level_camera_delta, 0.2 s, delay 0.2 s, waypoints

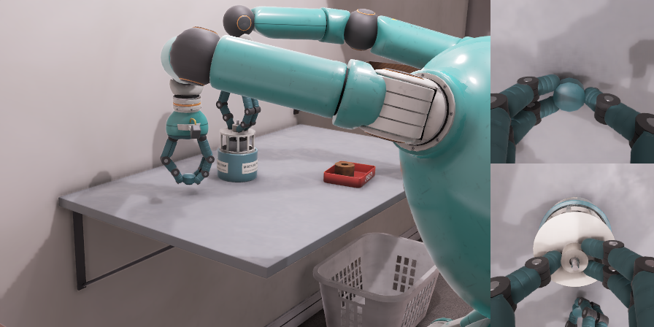R -14 346 1518, -1 100 1, 77 1 -63, 17, tips 0 -17 145, 12 16 146, -12 17 146. L -118 433 1386, 0 100 1, -96 0 -27, 20, tips 0 18 145, 12 -19 146, -12 -18 146. Base. Camera 1206, 0 28 96, 100 -2 0

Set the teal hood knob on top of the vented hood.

R509464511500500500523t500488500i500511500m500512501 L518458529500476499485t500486494i500511496m500511496 B500500500
